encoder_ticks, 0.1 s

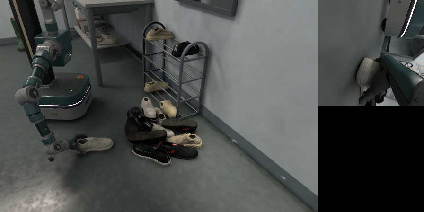R joints -1 72 -60 54 3 72 -35, 300 -463 31, 78 25 -57, -31 95 0, 96, tips 15 -16 121, 21 105 124, 4 109 124, -12 109 121, -28 107 101. Torso joints 51. Base. Camera 790 -1461 1057, -1 82 -57, 100 2 2
2040,2863,1363,2663,2081,2866,1647,96,15,-16,121,21,105,124,4,109,124,-12,109,121,-28,107,101,51,0,0,2048

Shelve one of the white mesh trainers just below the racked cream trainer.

2040,2862,1363,2663,2081,2866,1647,96,14,-18,121,21,108,123,4,103,125,-12,105,121,-28,104,102,51,0,0,2048
